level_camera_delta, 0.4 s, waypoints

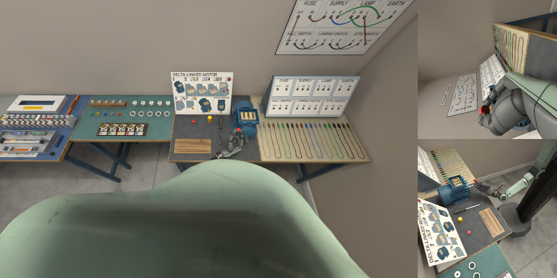R 165 713 441, 16 -67 73, 91 39 16, 7, tips 21 37 148, 22 73 150, 8 54 76, -14 52 67. Base. Camera 914, 0 88 48, 100 0 0

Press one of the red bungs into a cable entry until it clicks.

R526513507465506463493t506541481i507460479m500500500r500500500 B500500500
